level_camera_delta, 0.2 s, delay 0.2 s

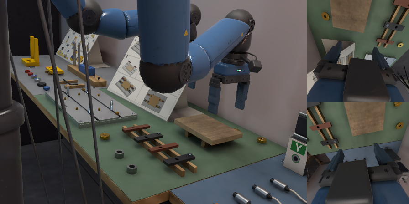R 227 277 850, 2 100 -2, 83 0 55, 94. L 108 276 1027, -2 100 3, -83 0 -56, 94. Base. Camera 429, 3 31 95, 100 -8 0

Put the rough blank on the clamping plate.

R500525500 L500525500 B500500500
